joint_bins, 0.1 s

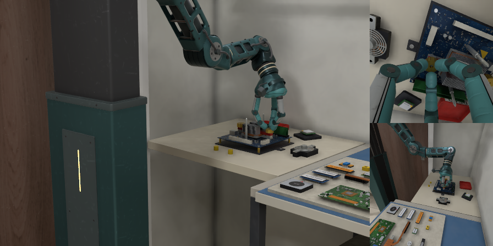R joints 0 29 65 -39 -102 -81, 523 -64 73, 0 0 -100, 25 97 0, 14, tips 0 -15 153, 13 8 151, -13 8 153. Torso joints 768. Base. Camera -990 -1037 496, 73 64 -23, 66 -75 -1

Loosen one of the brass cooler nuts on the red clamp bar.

129 118 145 135 152 88 23 128 128 128 128 128 128 128 128 128 128 128 128 128
